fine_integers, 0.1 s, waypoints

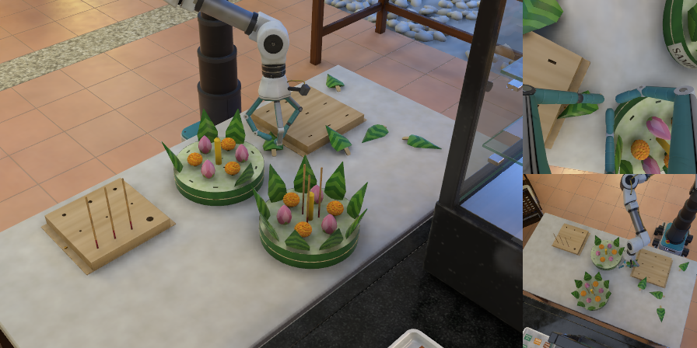R 671 -326 38, 17 -11 -98, -3 -99 11, 21, tips 0 -17 166, 15 9 166, -14 8 166. Base. Camera 1703 -1269 1056, -59 51 -62, 66 75 -1
67051,-32639,3808,30170,-337,2572,2148,0,-1730,16591,1500,886,16622,-1444,837,16615,0,0,0

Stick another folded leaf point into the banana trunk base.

66468,-32394,408,30114,-1816,2818,2184,0,-1767,16691,1577,909,16718,-1535,902,16707,-16,-2,0
